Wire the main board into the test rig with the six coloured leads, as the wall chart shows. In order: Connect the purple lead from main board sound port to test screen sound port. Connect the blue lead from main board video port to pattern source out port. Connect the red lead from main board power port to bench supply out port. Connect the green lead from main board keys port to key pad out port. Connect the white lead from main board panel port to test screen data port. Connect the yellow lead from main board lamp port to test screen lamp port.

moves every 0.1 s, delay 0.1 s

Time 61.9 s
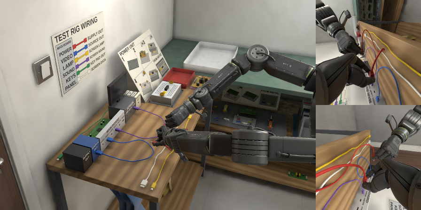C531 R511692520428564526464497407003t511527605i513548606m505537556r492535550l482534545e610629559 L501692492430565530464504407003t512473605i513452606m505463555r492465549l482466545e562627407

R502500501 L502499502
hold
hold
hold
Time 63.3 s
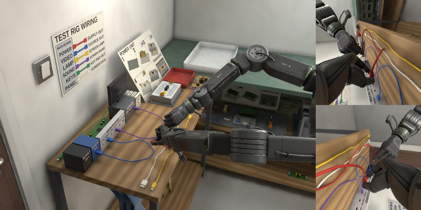C531 R509691519427564526464496407003t511527605i513548606m505537556r492535550l482534545e606629557 L498691492429564529464503407003t511473605i513452606m505463555r492465549l482466545e558627406

B541541500
B545544500
B547545500
B546544500
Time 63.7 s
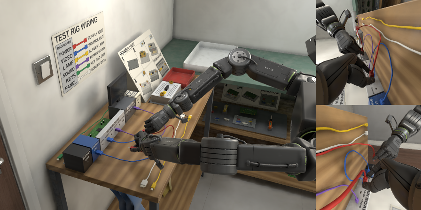C531 R483692508428564526464497407003t511527605i513548606m505537556r492535550l482534545e579629546 L473692481430565530464504407003t511473605i513451606m505463555r492465549l482466545e531627394

B542541499
B536536499
B529528500
B520519500
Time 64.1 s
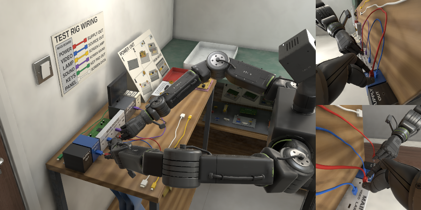C531 R463693500428564526463497407003t511527605i513548606m505537556r492535550l482534545e563629539 L453693473430565530464504407003t511473605i513451606m505463555r492465549l482466545e515627387

B510509500
Lt500492498i502509497
hold
hold
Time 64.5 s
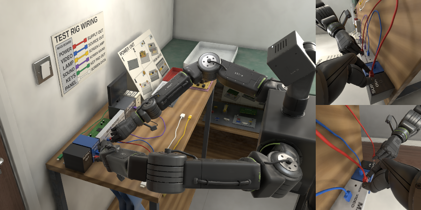C531 R457692497428564526464496407003t511527605i513548606m505537556r492535550l482534545e557629537 L447692470430565530464504407003t510473605i514452606m505463555r492465549l482466545e508627384

hold
hold
hold
hold
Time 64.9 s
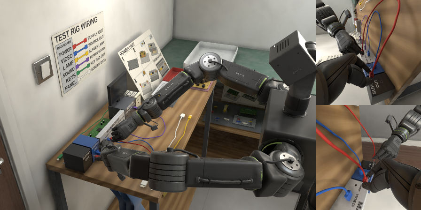C531 R457692497428564526464497407003t511527605i513548606m505537556r492535550l482534545e556629536 L446692470430565530464504407002t509473605i514452606m505463555r492465549l482466545e508627385

hold
Lt503491498i500507498
hold
Rt500508498i501493498
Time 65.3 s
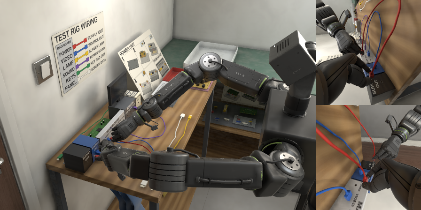C531 R457692497428564526464497407003t511527605i513548606m505537556r492535550l482534545e556629536 L447692470430565530464504407003t510473605i514452606m505463555r492465549l482466545e508627385

hold
R500503500 L500503500
R498509500 L498509501t502493498i502509497
R495516500500501500500 L495516502501499500500
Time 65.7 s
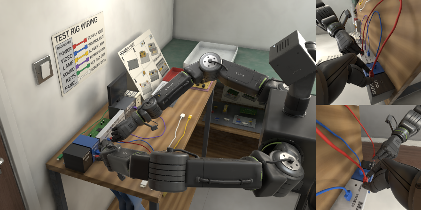C531 R457693497428564526464497407003t510527605i513549606m505537556r492535550l482534545e556630536 L446693470430565530464504407002t510472605i513451606m505463555r492465549l482466545e508628385

R493520501500501501500 L492521503
R492521502 L491522504501498500500
R491518503500501501500 L490519504501499500500
R491512504 L491513504501499500500
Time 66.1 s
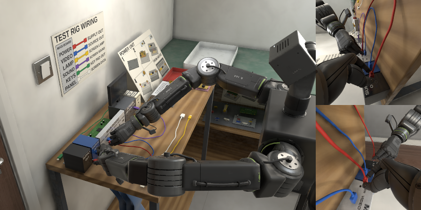C531 R454699497428564526463496407003t510527605i513549606m505537556r492535550l482534545e554636535 L443699471430565529465505406003t511473605i514452606m505463555r492465549l482466545e507635387

R493507503 L493507503
R495503502 L495503502
Rt502507498 Lt502491498i500507498
R499500501 L499500501
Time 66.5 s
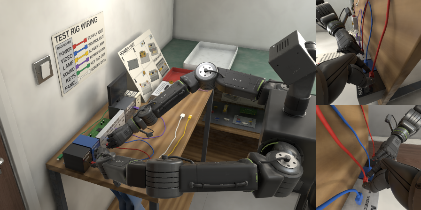C531 R452701498428564527462496407003t510527605i513549606m505537556r492535550l482534545e553639533 L441702472430564529466506406003t511473605i514452606m505463555r492465549l482466545e506637389

hold
hold
hold
Rt503509498i502490497 Lt503490497i502511496
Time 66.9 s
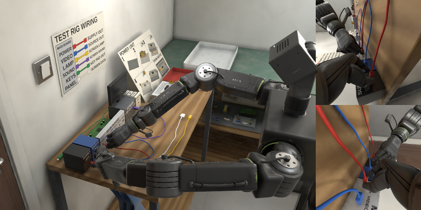C531 R451702498428564527462496407003t510527604i513549606m505537556r492535550l482534545e553639533 L441702472429564530466506406003t511473605i513451606m505463555r492465549l482466545e506637390

R500500501500500499500t503512496i502487495m500500499r500501499 L501498500t503487496i503514495m500499499r500499499l500500499
R499501501t503513496m500500498r500501498l500501499 L500498500m500499498
R498501501t503514496i502487495 L499498500i502514495r500499498l500499498
R498500501m500500498 L499499501
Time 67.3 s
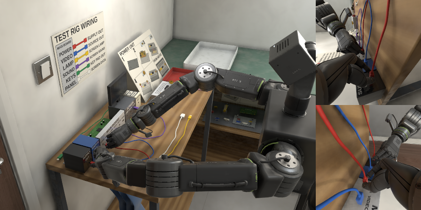C531 R451702499428564527462497407003t511527605i513547606m505538554r492536548l482535544e552638531 L440702472429564530466505406002t511472605i515452606m505462554r492464548l482466544e506637390

R498500502l500500499 L498499501m500500499
R498499502 L498499501
R498499502 L498499502
R498499501501500500500 L498499502499500501500
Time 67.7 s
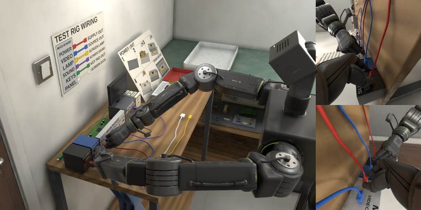C531 R450702499428564527462497407003t511527605i514548606m505538553r492536548l482535543e552639530 L439702472429564529466505406002t511472605i514452606m505462553r492464547l482465543e506637391

R497499501 L497499502498500501500
R496499502502500499500t503515495i502486494r499501499 L495499503
R495500503t502517494i502483493 L495499503498500501500t503484494i502516493
R495500503502501499500t502520493i502481492 L495500502t503481493i503519492
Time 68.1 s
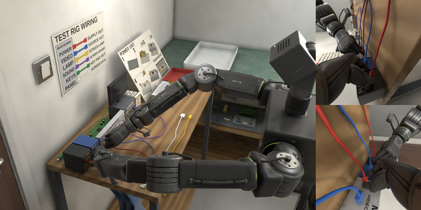C531 R449702499429564528463498407002t512527605i515547606m505537553r491536547l482535543e551638528 L438701473429564529466504406002t512473605i514453606m505462553r492464547l482465543e506637393

Rt502522491i502479490 L496500502t503479492i503521490
Rt503524490i502477488 Lt503476491i504523489
Rt503527488i502475486 Lt503474489i505525487
Lt503473488i505526486
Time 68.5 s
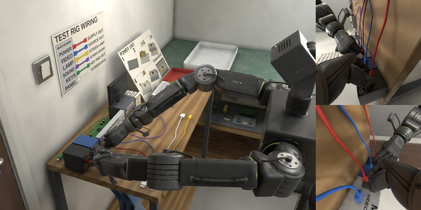C531 R449702499429565529462499408002t512528605i514547606m505537553r491537547l482535543e550637526 L438701473429564528465503406002t513473605i514453606m505462553r492464547l482465543e506637394

hold
Ri504475487
L497501500
R496500503 L496501501
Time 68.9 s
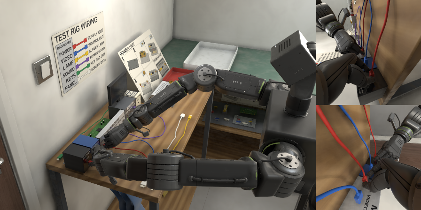C531 R448702499429565529462500408002t512528604i514547606m505537553r491537547l482535543e550637526 L438701473429564528465503406002t513472605i514453606m505462553r492464547l482465543e506637394

R495500503t503525489i504475487 L494501501t502474489i504525487
R494500504 L493501502
R493500504 L492501502
R493501504 L492501502
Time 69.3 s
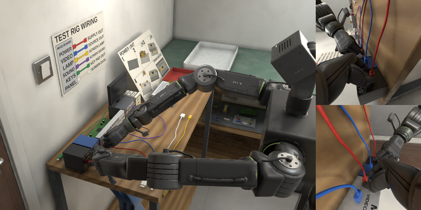C531 R448702500429565529462500408002t513528604i514547606m505537553r491537547l482535543e550637525 L437701474429564528466503406002t513472605i514453606m505462553r492464547l482465543e506637395

R494500504 L493501502
R494501504
hold
R498501503 L497501501
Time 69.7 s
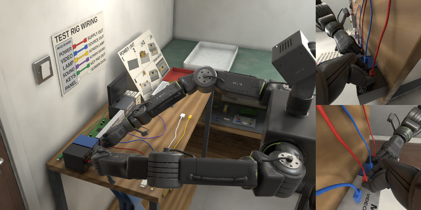C531 R447702500429565529462500407002t513528604i514547606m505537553r491537547l482535543e549638524 L437701474429564528465503406002t513472605i515453606m505462553r492464547l482465543e506637396

R501501501i504476488 L500501499
R503501500 L502501499
R504500500 L503501498
R503500500
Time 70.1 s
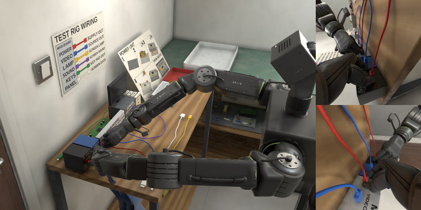C531 R448702500429565529462500408002t512528604i514547606m505537553r491537547l482535543e550637526 L437702474429564528466503406002t512472605i514453606m505462553r492464547l482465543e506637395

hold
L502500499t504475489i504525487
hold
Rt503518494i503482492
Rt502512497i502487495
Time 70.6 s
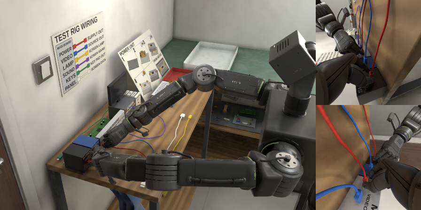C531 R448702500429565529462500408002t511528604i514547606m505537553r491537547l482535543e550637526 L437702473429564528466503406002t511472604i514453606m505462553r492464547l482465543e506637394

Rt502508498i501491497 Lt504482494i503518492
Rt501503499i500497499 Lt501495499i501506499
R501500501t500500499i500501500 L501500500t500501500i500499500
Rt500499500i500501500 Lt500501500
Rt500499500i500501500 Lt500502500i500499499
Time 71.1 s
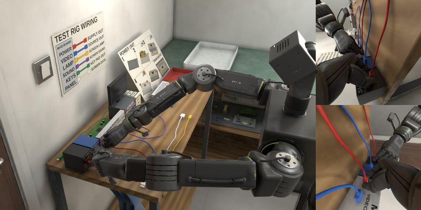C531 R448702500429564529462500408005t511526604i514549606m505537553r491537547l482535543e550637526 L437702473429564528466503406004t511473605i513450607m505462553r492464547l482465543e506637394

Rt500498500i499502500 Lt500502500i500499500
Rt500495500i499507499m500500502r500500501l500500501 L501499500t501506499i500493499m500500502r500500501l500500501
Rt501495500i499507499m500500503r500498503l500499503 Lt501505500i499492499m500502503l500502502
Rt502498500i500505499r500498506 Lt501502500i499494499m500501506r500502505l500502505
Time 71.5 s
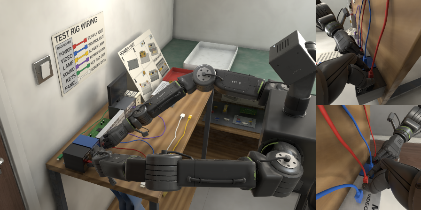C531 R448702500429565529462500408010t511523604i513553606m505537554r491536547l481535543e550637526 L437702473429564528466503406010t511477604i513447606m505462554r492464548l482465543e506637394

Rm500499506r500499503l501499504 Lt501500500i499498500m500500504r500501503l500501503
Rt501501500m500500504r501498503l500500503 Li500501500m500500503r500503504l500500502
R501499500m500501503r501499503 L501499500m500500502r500502503l500500501
Ri500499500m500500502
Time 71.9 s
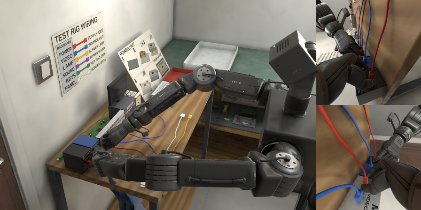C531 R448702500429565529462500408012t513522604i513557605m505537559r492534552l482534548e550637526 L437702473429564528466503406012t512478604i513443605m506464559r492467552l482467547e506637394

Rm500500502r500500502l501499502 Lm500500502r500499503l501501503
R501498500 L501498500m500500502
R501495501m500500502 L501495500
R502490501 L501490500m500500502
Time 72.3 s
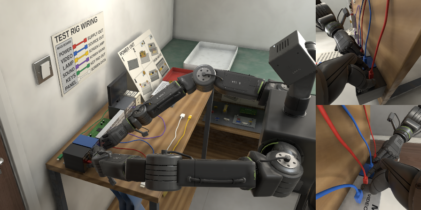C531 R448702500429565529462500408012t513522604i513556605m505537561r492533555l482533549e550637526 L437702473429564528466503406011t512478604i513443605m506464561r492467555l482468550e506637394

R503480500 L502480500499500500500
R504472501499501500500 L503472501499498501500
R505467503498504500500 L504466502497493503500
R507467506497507499500 L506467502495488505500
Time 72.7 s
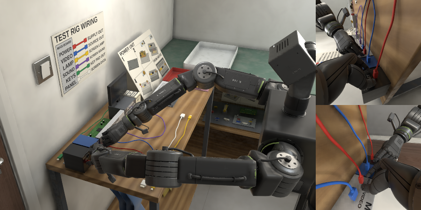C531 R448696500429565529461499408012t513522604i513556605m505537562r492533555l482533550e551631526 L437696473428564527467502406011t512478604i513443605m506464562r492466556l482468550e506631394

R508471509496511499500 L506471503493483507500
R509476511495514498500 L507477504493480508500
R510481513494516498500 L507481505495477505500
R510484514493518498500 L507484505497476502500e504485517
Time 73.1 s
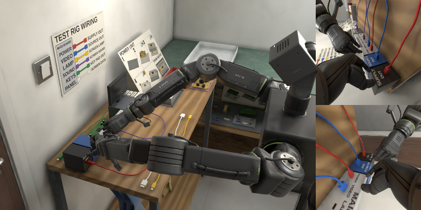C531 R450688503434567534451496413012t513522604i513556605m505537562r492533555l482533550e553622527 L438688474421560510484494402011t512478604i513444605m506464562r492466556l482468550e509621396

R510487514493519498500e506487503 L506487504501476497500e502494513
R510489514493520498500e505492505 L506489504504476493500e499503507
R509492513493520498500e504497507 L505492503507478490500e497511502
R509493513493520498500e504501509 L505493503510480488500e495517498
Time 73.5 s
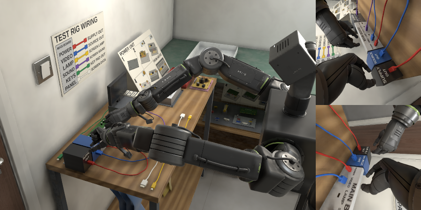C531 R452684507442570541436491423012t513522604i513556605m505537562r492533555l482533550e555619528 L440684474422561492506495400011t512478604i513444605m506464562r492466556l482468550e509619398

R508495512493519498500e503506509 L504494502511481487500e494521496
R507496512493519498500e502509510 L503495502512481487500e496519498
R507497512493519497500e501512509 L502496502513482487500
R506497513493520497500e500515509 L500497502513482487500
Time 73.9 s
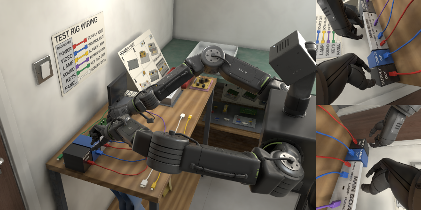C531 R455682511454576546420487441012t513522604i513556605m505537562r492533555l482533550e557620532 L441682475435574483530504405011t512478604i513444605m506464562r492466556l482468550e507625397

R506498514492520498500e499514507 L500498503513482487500
R505498514492521498500e498511503 L499498503513482487500
R504499515492521498500 L499499504513482487500
R503499515492521498500 L498499503513482487500
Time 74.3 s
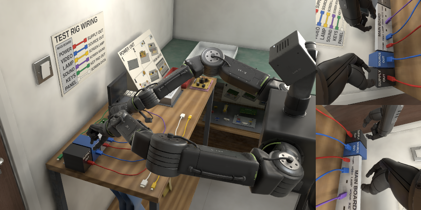C531 R457682516466581549409485461012t513522604i513556605m505537562r492533555l482533550e557624534 L441682476450585483549511414011t512478604i513444605m506464562r492466556l482468550e507627399

R503500515492522498500e495510496 L497499504513482487500
R503500515492522498500e494513496 L497500503513482487500
R502500516492522498500e494513495 L497501504512482487500
R502501516492522497500 L497501503512482487500
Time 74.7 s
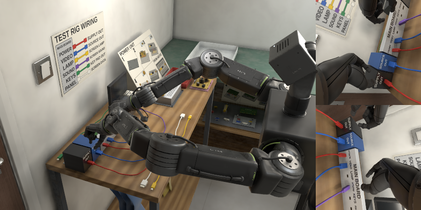C531 R458682520478585548403485482012t513522604i513556605m505537562r492533555l482533550e556625534 L440682477464592486565514425011t512478604i513444605m506464562r492466556l482468550e507628401

R502500516492522497500 L496501504512482487500
R502500516492522497500 L496501503513482486500
R502501516493522498500 L496502503513482486500
R502501516493522498500 L497502503512482487500
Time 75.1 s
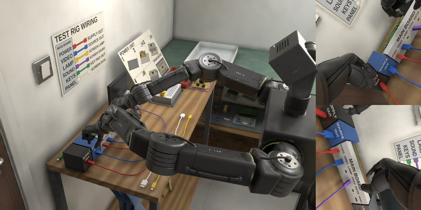C531 R458683525494590543401488510012t513522604i513556605m505537562r492533555l482533550e553629531 L439683479482598495582512443011t512478604i513444605m506464562r492466556l482468550e506631405

R502500514494520498500 L497502503511484489500
R502500512494516498500 L498501502509486491500
R502500509496512499500 L499500502507490493500
R502499506497508500500 L500500501504493496500
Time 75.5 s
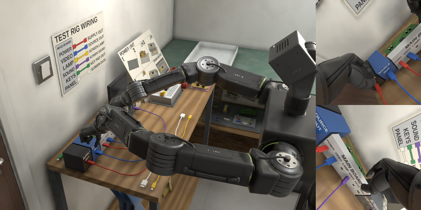C531 R459683530504593536405492531012t513522604i513556605m505537562r492533555l482533550e551631528 L438684480495600505591507459011t512478604i513444605m506464562r492466556l482468550e506634407

hold
hold
hold
L501499499500500500500
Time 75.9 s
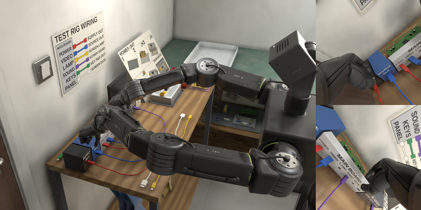C531 R459683531506594534407493536012t513522604i513556605m505537562r492533555l482533550e551631527 L438684480497600507593505464011t512478604i513444605m506464562r492466556l482468550e506634408

hold
hold
L502499500 B501500500
B507501500
B517502500
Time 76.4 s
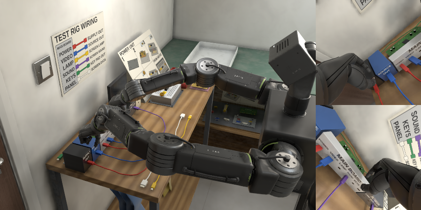C531 R459683531506594534407493536012t513522604i513556605m505537562r492533555l482533550e551631527 L438684480497600507593505464011t512478604i513444605m506464562r492466556l482468550e506634408

B529504500
B538505500
B544506500
B545506500
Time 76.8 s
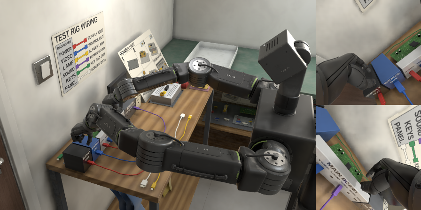C531 R449683534506594534407493536012t513522604i513556605m505537562r492533555l482533550e541632529 L428684483497600507593505464011t512478604i513444605m506464562r492466556l482468550e496634411

B543506500
B538505500
B529504500
B517503500
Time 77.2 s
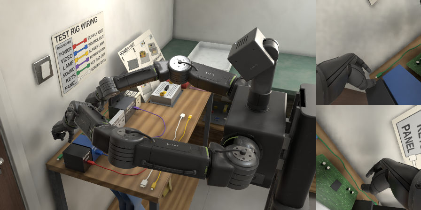C531 R429683538506594534407493536012t513522604i513556605m505537562r492533555l482533550e521631535 L408684488497600507593505464011t512478604i513444605m506464562r492466556l482468550e476634415

hold
R505497499
hold
hold
